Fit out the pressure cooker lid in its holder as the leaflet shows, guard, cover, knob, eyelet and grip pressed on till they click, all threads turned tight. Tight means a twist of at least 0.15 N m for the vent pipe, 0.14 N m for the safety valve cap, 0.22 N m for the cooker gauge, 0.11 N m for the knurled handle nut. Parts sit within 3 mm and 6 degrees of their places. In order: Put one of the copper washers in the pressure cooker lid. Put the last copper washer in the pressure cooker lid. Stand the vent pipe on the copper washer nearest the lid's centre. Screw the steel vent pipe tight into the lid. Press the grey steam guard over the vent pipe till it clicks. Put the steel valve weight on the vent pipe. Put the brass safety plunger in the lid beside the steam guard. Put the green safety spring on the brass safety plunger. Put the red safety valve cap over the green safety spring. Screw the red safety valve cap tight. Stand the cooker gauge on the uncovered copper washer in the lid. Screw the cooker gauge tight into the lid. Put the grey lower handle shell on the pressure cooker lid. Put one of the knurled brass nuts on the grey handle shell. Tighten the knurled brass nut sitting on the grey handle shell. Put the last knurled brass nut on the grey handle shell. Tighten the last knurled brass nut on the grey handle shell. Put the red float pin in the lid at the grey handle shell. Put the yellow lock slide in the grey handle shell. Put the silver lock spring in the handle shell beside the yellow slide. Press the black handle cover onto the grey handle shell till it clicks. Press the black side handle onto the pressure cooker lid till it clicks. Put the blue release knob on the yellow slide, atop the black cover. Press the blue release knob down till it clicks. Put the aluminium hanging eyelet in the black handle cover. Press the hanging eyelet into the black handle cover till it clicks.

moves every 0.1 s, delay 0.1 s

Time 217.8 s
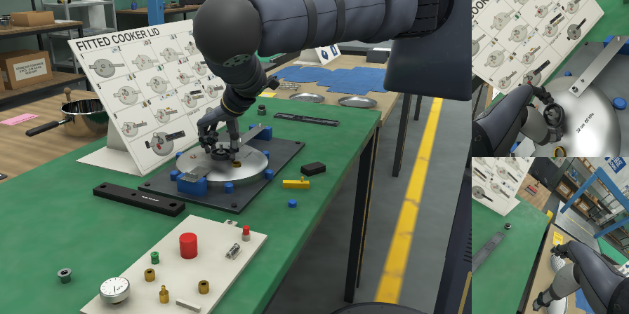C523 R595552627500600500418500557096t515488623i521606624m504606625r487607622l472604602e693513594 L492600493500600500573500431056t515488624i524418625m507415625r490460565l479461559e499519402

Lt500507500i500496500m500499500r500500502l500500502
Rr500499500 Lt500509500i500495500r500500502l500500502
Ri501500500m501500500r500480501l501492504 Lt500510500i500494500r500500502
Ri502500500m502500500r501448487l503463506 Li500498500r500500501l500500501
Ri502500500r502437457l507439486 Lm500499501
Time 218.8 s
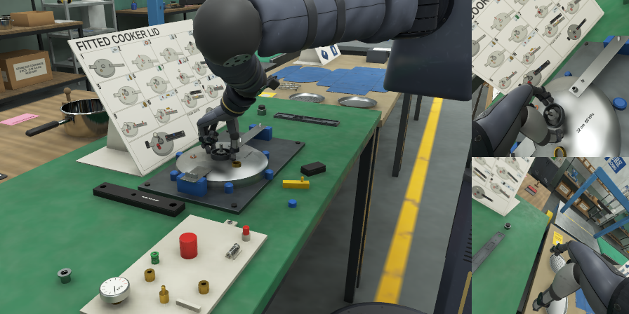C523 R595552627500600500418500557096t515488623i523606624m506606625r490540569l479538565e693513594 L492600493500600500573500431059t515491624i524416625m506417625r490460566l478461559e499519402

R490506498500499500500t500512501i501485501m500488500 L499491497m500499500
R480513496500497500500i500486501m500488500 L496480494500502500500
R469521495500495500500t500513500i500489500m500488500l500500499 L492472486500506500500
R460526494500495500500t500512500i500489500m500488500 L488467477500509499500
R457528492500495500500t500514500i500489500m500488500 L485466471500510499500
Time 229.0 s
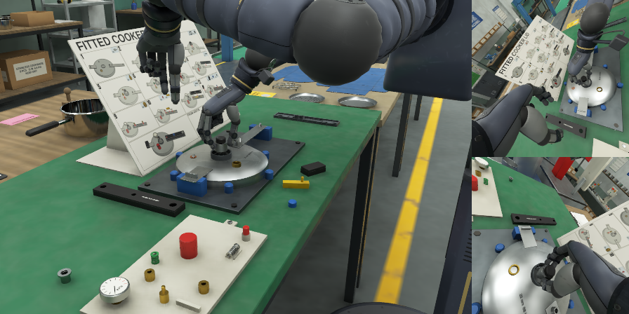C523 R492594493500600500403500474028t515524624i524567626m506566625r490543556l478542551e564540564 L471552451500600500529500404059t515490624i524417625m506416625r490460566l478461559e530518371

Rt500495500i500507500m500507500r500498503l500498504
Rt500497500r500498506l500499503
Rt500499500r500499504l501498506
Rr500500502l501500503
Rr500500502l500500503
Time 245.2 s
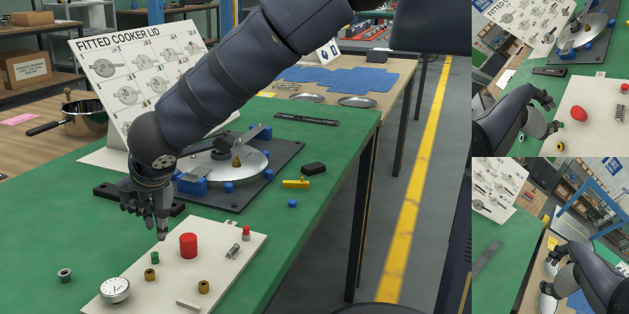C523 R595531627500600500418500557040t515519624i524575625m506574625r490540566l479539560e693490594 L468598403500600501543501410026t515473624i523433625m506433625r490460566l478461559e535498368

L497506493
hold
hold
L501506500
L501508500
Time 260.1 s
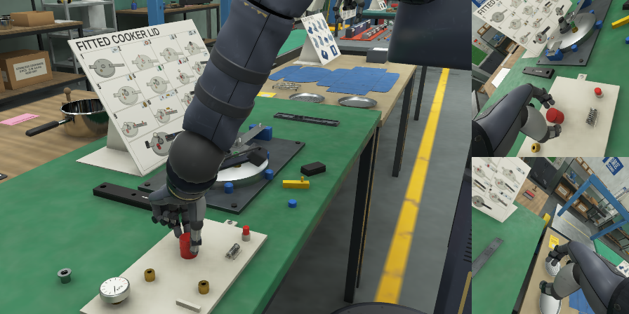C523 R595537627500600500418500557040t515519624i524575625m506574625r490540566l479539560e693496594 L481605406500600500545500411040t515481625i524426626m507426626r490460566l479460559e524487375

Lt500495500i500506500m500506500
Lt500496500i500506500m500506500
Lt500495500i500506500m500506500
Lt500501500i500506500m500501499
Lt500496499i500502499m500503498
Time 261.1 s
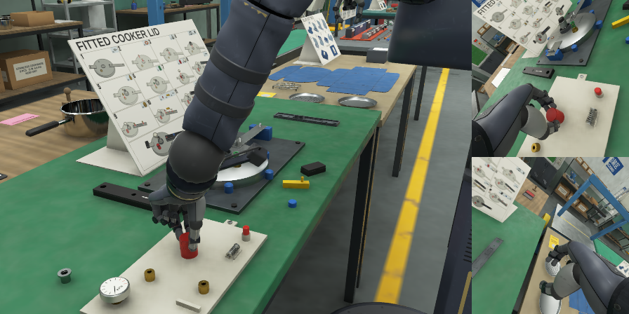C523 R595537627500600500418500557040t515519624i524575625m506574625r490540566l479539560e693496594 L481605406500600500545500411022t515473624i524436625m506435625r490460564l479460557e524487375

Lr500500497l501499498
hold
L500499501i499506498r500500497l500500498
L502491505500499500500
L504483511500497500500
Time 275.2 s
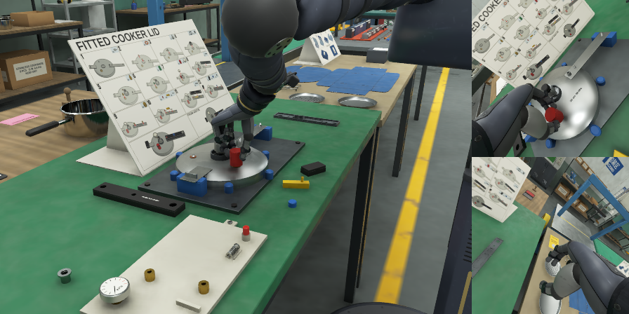C523 R595537627500600500418500557040t515519624i524575625m506574625r490540566l479539560e693496594 L501596479500600498566499425022t515473624i525437625m507435625r490460558l479461553e510514389

L500500499501533500500
L500500500501528500500
L500500500500524499500t502483495r499499499l500499499
L500500500500523499500
L500500500500523500500t502485496i498508498m499507498r499498499
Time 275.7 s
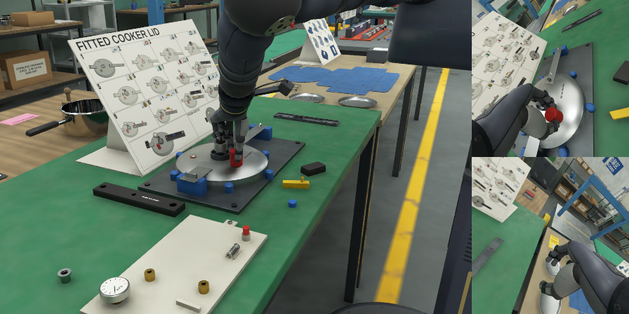C523 R595537627500600500418500557040t515519624i524575625m506574625r490540566l479539560e693496594 L502596479500600499515499401022t515473624i525437625m507435625r490458556l478459551e510507387

L500500500500524500500l500499500
L500500500500524500500
L500500500500524500500i498509497
L500500500500525500500t500483495i498510497m500507497e495509509
L500500500500533500500
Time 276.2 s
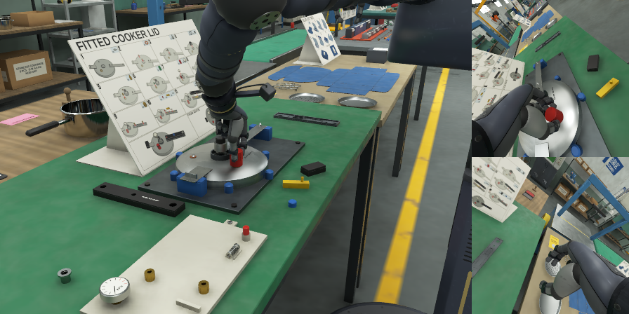C523 R595537627500600500418499557040t515519624i524575625m506574625r490540566l479539560e693496594 L502596479500600499470499405022t516473624i524436625m506435625r490457556l478458551e507505391

L500500500500543500500
L500500500500549500500
L500500500500551500500
L500500500499552500500
L500500500499552500500
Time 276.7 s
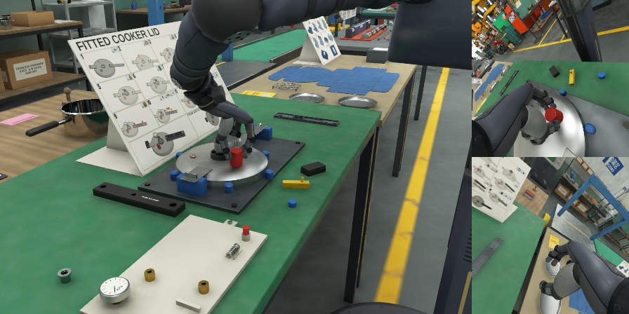C523 R595537627500600500418500557040t515519624i524575625m506574625r490540566l479539560e693496594 L502596479500600500408500460022t516473624i524436625m506435625r490457556l478458551e499511404

L500500500499552500500e486503542
L500500500499552500500
L500500500499552501500e491498539
L500500500500551501500
L500500500500551501500e495494532
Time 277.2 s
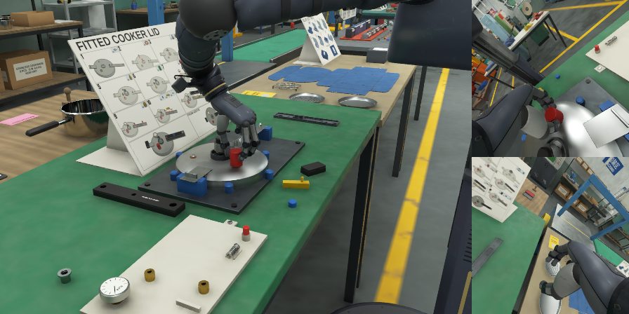C523 R595537627500600500418500557040t515519624i524575625m506574625r490540566l479539560e693496594 L502596479500600500411500546022t516473624i524436625m506435625r490457556l478458551e492513426

L500500500499552501500e496491530
L500500500499552501500
L500500500500551501500e498490518
L500500500500537501500t499483495
L500500500500517501500t499484496i499509498m500506498
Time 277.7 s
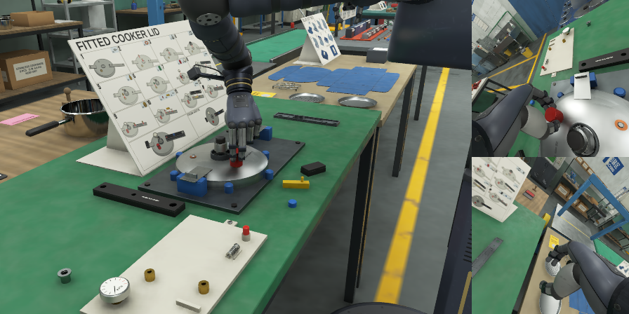C523 R595537627500600500418500557040t515519624i524575625m506574625r490540566l479539560e693496594 L501596479500600500495500600022t516473624i524436625m506435625r490457556l478458551e490509439

L500500500500506500500t500493498i500504499m500503499
L500500500500503500500t501500500i500499500m500499500
Lt500502500i499498500m500498500
Lt500503500i499497500m500497500
Lt500504500i500496500m500496500
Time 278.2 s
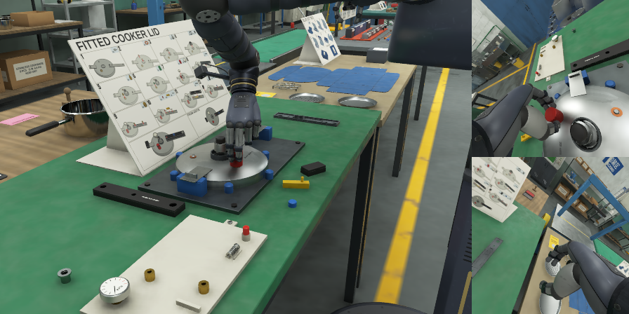C523 R595537627500600500418500557040t515519624i524575625m506574625r490540566l479539560e693496594 L501596479500600500506500600026t516475624i524434626m506433625r490457556l478458551e490508440

hold
Lt500501500i500496500r500501502l500501501
L500500500500484500500m500499500r500502506l501502505
L501500500500463500500m500499500r500501504l500501503
L500500499500452500500t499500500r501503504l501502505
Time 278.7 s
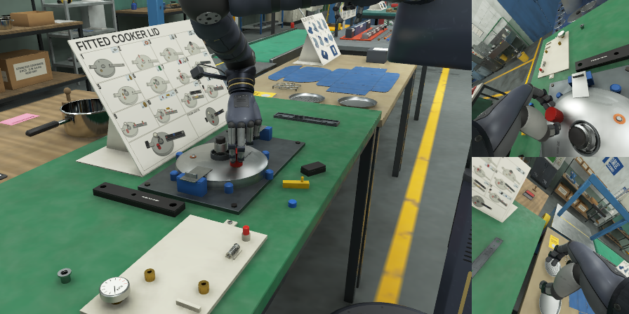C523 R595537627500600500418500557040t515519624i524575625m506574625r490540566l479539560e693496594 L502596479500600500488500599034t516478624i523429626m506430625r490459559l478460554e490508440

L500500499500449500500r501502504l500500503e502506479
L500500500500449500500
L500500500501449500500r500500502l500500502e503501473
L500500500501449501500r499499502l501501502
L500499500501450501500
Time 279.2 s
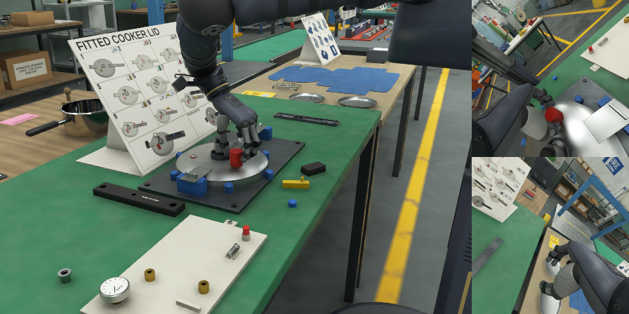C523 R595537627500600500418500557040t515519624i524575625m506574625r490540566l479539560e693496594 L501596479499600499411500545034t515478624i523429626m506429625r491461564l478460558e491512428

L500500500501450500500
L500500500501449500500r500500501e512496460
L500500499501449500500
L500499500501449500500
L501500500501449500500
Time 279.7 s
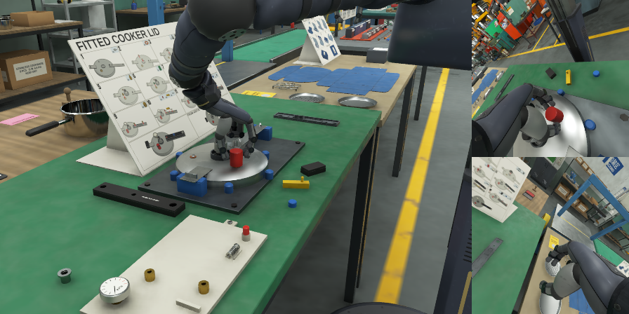C523 R595537627500600500418500557040t515519624i524575625m506574625r490540566l479539560e693496594 L501596479500600499413499451034t515478624i523429626m506429625r490460566l479461559e498511407

L500500500501450501500
L500499500501457501500e516490473
L501499500501467501500
L501500500501473501500
L501500500501474500500
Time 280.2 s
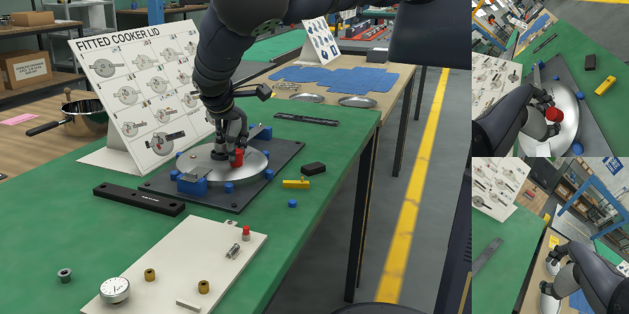C523 R595537627500600500418500557040t515519624i524575625m506574625r490540566l479539560e693496594 L501596479500600499475499403034t515478624i523429626m506429625r490460566l479461559e507507391

L501499501501475500500
L501500500500476500500
L501500500500476500500
L500500500500476500500
L499500500500474500500
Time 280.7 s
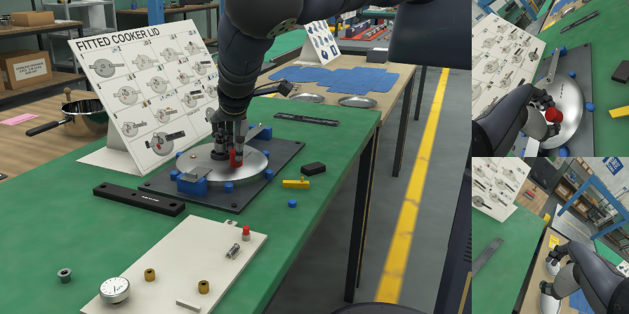C523 R595537627500600500418500557040t515519624i524575625m506574625r490540566l479539560e693496594 L502596479500600499522499402034t515478624i523429626m506429625r490460566l479461559e511507387

L499500500500470500500
L499499500500468501500
L499499500500463501500
L499500501500456500500
L500500501500451500500e485527529
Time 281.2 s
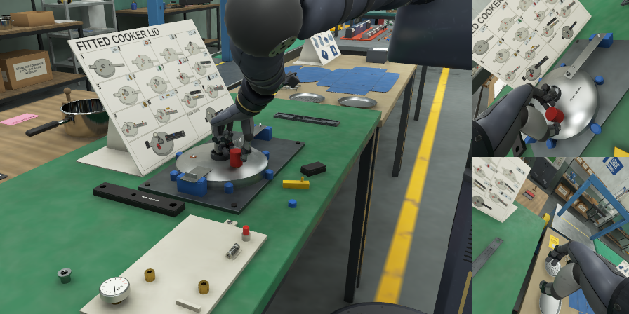C523 R595537627500600500418500557040t515519624i524575625m506574625r490540566l479539560e693496594 L501596479500600499575500434034t515478624i523429626m506429625r490460566l479461559e511513388

L500500500500449501500
L500500500499448501500e485533544
L500501500499448500500
L501501500499458500500t500495500i500506499m500505500
L501501500498478500500
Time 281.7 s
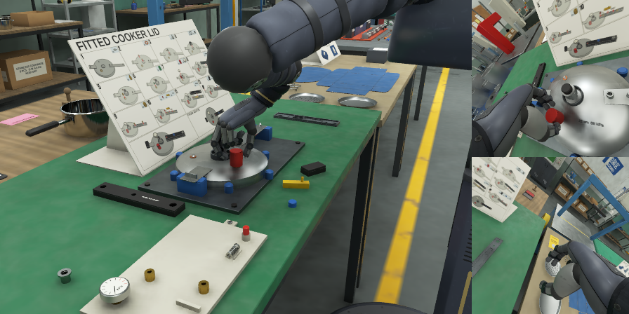C523 R595537627500600500418500557040t515519624i524575625m506574625r490540566l479539560e693496594 L501595479499600501597500524034t515478624i523429626m506429625r490460566l479461559e504530407

L501500500499493499500i500506500
L500500499500498499500t500501500i500504500m500505500
L500500499499498500500i500499500
L500500500499499500500m500505500
Lt500495499i500502499m500501499
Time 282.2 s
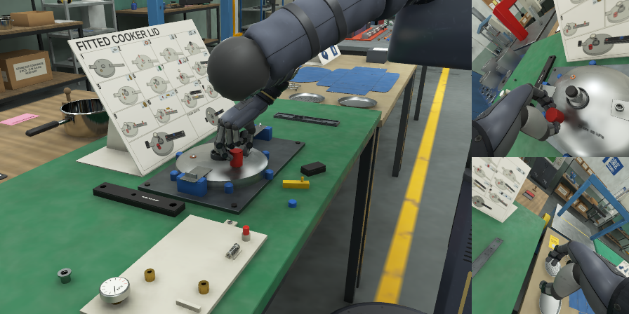C523 R595537627500600500418500557040t515519624i524575625m506574625r490540566l479539560e693496594 L501595479500600500593501537027t515477624i524434625m506436626r490460566l479461559e503534413

Lt501490498i500506499m500503498r500499498l500500498
Lt501486497i499508499m500505497r500500497
L500500500500510500500i499506499m500506498l501500497
L500500500500530500500t501489498r500500497e500480477
L500500500500546500500i499506498r500500497l501499497
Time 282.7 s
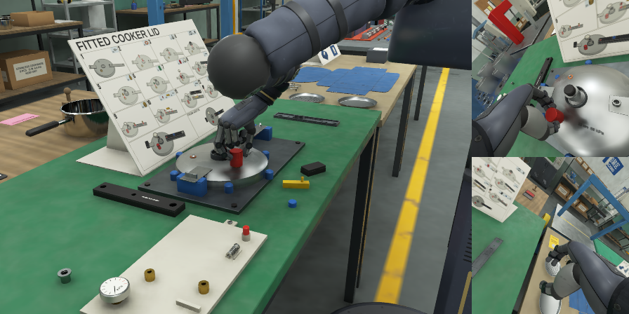C523 R595537627500600500418500557040t515519624i524575625m506574625r490540566l479539560e693496594 L501596479500600499597500525023t515474624i524436625m506436625r490460563l479461557e503533411

L500500500500551500500t501488497
L501500500500551499500t501485497i499507498m500506498r500500497l500500498
L501500500500551499500t501484496i499508498l500500498
L501500500501548499500t500484496i499509498m500507497r500499497l500500498
L501500500501542499500l500499498e509477482
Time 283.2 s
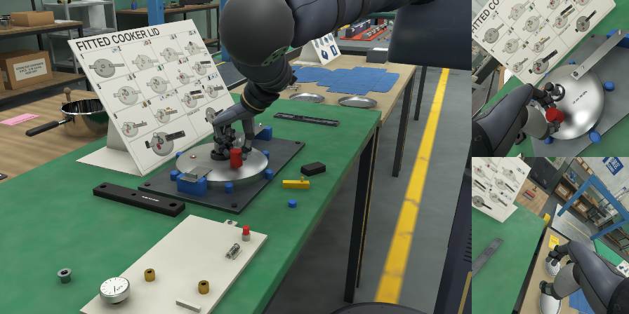C523 R595537627500600500418500557040t515519624i524575625m506574625r490540566l479539560e693496594 L501596479500600498582499442023t516474624i524436625m506436625r490460559l479460554e509517391

L501501500501537499500i499509497
L501501500501533499500r500499499l500499499
L501500499500528500500
L500500499500525500500e495490504
L500500500500524500500t501486497r499499499l500499499
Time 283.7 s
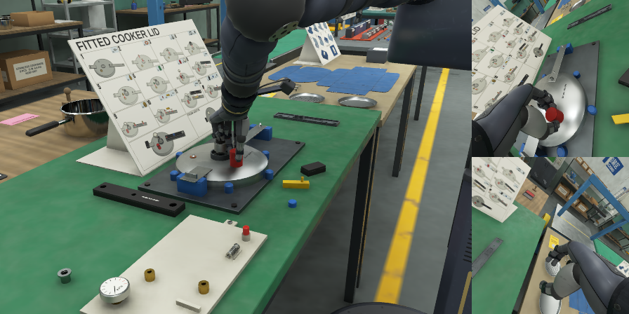C523 R595537627500600500418500557040t515519624i524575625m506574625r490540566l479539560e693496594 L501596479500600499522499402023t515473624i524436625m506436625r490459557l478459551e511508386

L500500500500523500500t501485496
L500500499500524500500t501489497i499506498m500505498r500499499
L500500499500525500500r500499499
L500500499500525500500t500488497i498508498
L501500500500526500500t500486497i498509498m499507498e495509508
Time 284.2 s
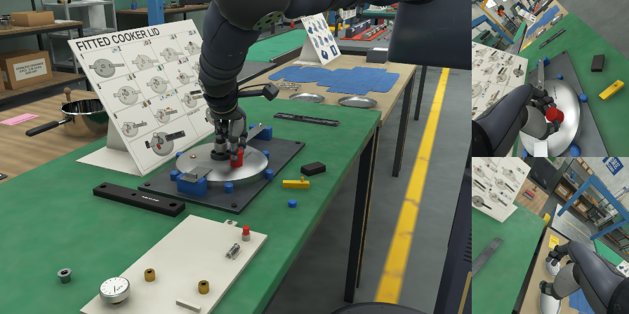C523 R595537627500600500418500557040t515519624i524575625m506574625r490540566l479539560e693496594 L501596479499600500477499403023t516473624i524435625m507436625r490457556l478458551e508505390

L501500499499536500500t500485496i498510497m499508497
L500500499499546499500t499487497i499509498m500506498
L500501500500551499500t500490497i499508498
L500500500500552500500m500505498e481507539
L500500499500551500500t500489497
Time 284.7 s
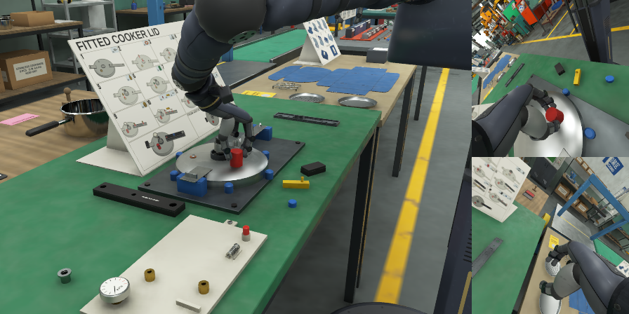C523 R595537627500600500418500557040t515519624i524575625m506574625r490540566l479539560e693496594 L502596479500600500420500440023t515474624i524436625m506436625r490457556l478458551e501511402

L500501499499551500500t500487497i499508498m500506498
L500500499499552501500t500485496i499509497e487501542
L500500499499551501500t500484496m500507498
L499501499499551500500
L499500499499551500500t500489497i499506498m500504498e494496533
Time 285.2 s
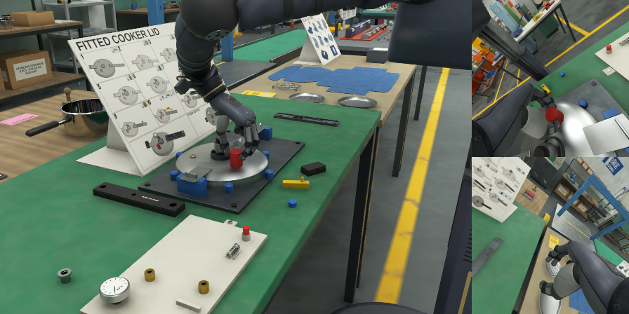C523 R595537627500600500418500557040t515519624i524575625m506574625r490540566l479539560e693496594 L502596479500600500410500543023t515474624i524436625m506436625r490457556l478458551e493513423

L500500500500551500500t501488497i499507498m500505498e495491530
L499500500500551500500t501489497i499506498m500504498e497491527
L499500500500550500500m500504499
L500500500500547500500t500487497i498508498m500505498e499493516
L500500500499530500500t500489497i498507498
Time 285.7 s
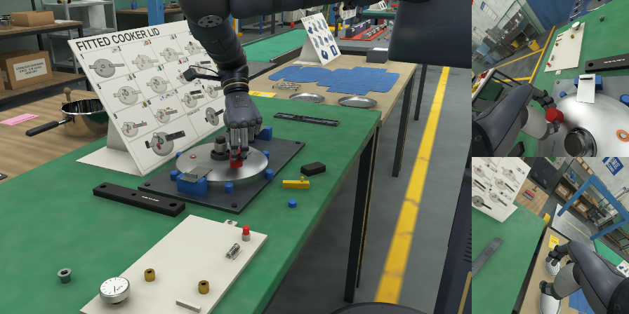C523 R595537627500600500418500557040t515519624i524575625m506574625r490540566l479539560e693495594 L501596479500600500485500599023t515474624i524436625m506436625r490457556l478458551e490509438

L500500500499511501500t500491498i499506499m500504499
L500500500500503500500t500497500i500502500m500501500
L500500500500502500500t500501500i501500500m500499500
Lt500502500i500498500m500498500
Lt500503500i500497500m500497500
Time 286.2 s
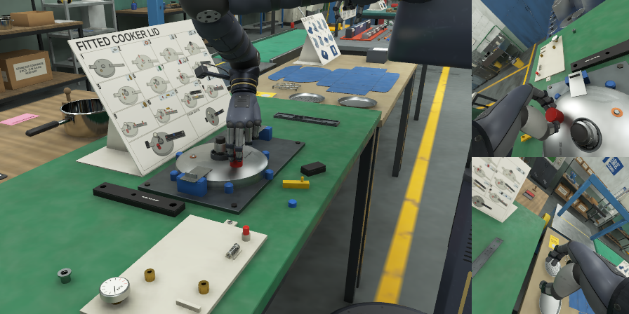C523 R595537627500600500418500557040t515519624i524575625m506574625r490540566l479539560e693495594 L501596479500600499506501600025t515475624i524435626m506435625r490457556l478458551e490508440

Lt500503500i500497500m500497500
Lt500502500i500496500m500496500r500500501l500500501
Lt500501500m500496500r500501504l500502504
Lt500499500r500503505l500501503
Li500499500r500502506l500501504
Lr500501503
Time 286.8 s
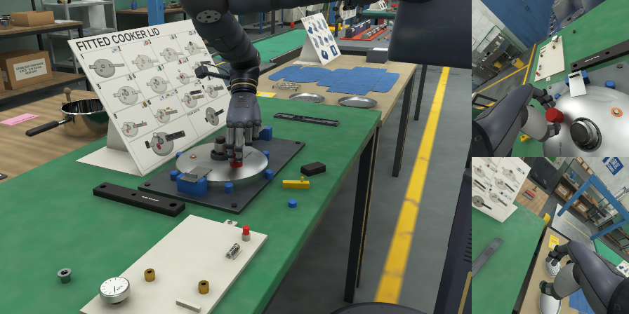C523 R595537627500600500418500557040t515519624i524575625m506574625r490540566l479539560e693495594 L501596479500600499506501600034t515478624i524430626m506429625r490459559l478459553e490508440

Lr500500502l501502504
Lr500500502
Lt500501500l501501503
Lr500500502
L500500500500496500500r500500502
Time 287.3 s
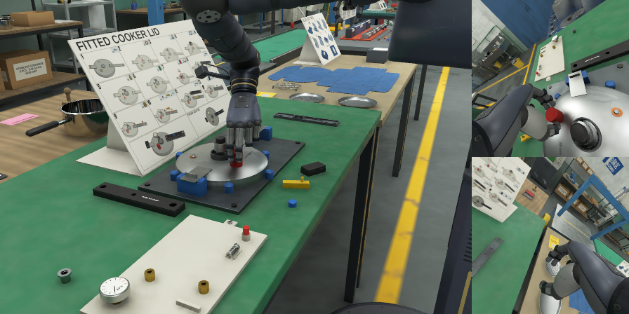C523 R595537627500600500418500557040t515519624i524575625m506574625r490540566l479539560e693495594 L501596479500600499506501600033t515477624i524429626m506429625r490460564l479461559e490508440

L500500500501477500500r500500502
L500500499501457500500e501506488
L500500499500448500500
L500500500500446500500
L500500500501446500500e503505472
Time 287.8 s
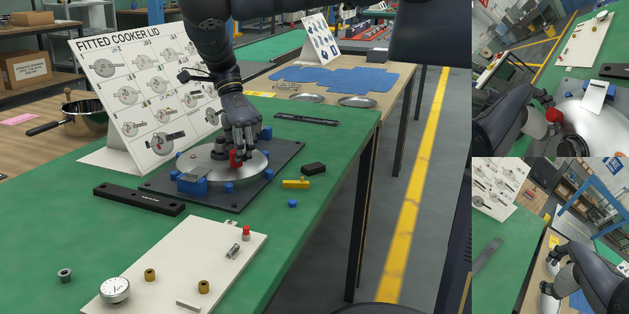C523 R595537627500600500418500557040t515519624i524575625m506574625r490540566l479539560e693495594 L502596479499600499444500583034t515478624i524429626m506429625r490460566l479461559e491510436

L500500500501447500500
L500499500501447500500e506499465
L500499500501447500500
L500500500501447500500
L500500500501446500500e515497457
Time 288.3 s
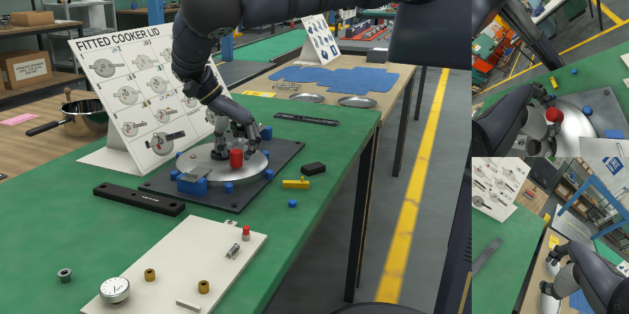C523 R595537627500600500418500557040t515519624i524575625m506574625r490540566l479539560e693496594 L501596479499600499400499504034t515478624i524429626m506429625r490460566l479461559e494511418

L500499500501446500500
L500500499501447500500
L501500499501451501500
L501500500501455501500e516490473
L501500500501462501500
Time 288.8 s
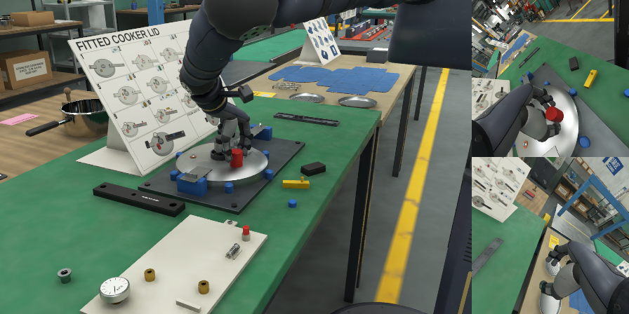C523 R595537627500600500418500557040t515519624i524575625m506574625r490540566l479539560e693496594 L501596479500600499450499413034t515478624i524429626m506429625r490460566l479461559e504509396

L500499501501470501500
L501499501501475500500
L501499500500476500500
L501500500500476500500
L501500500501476500500
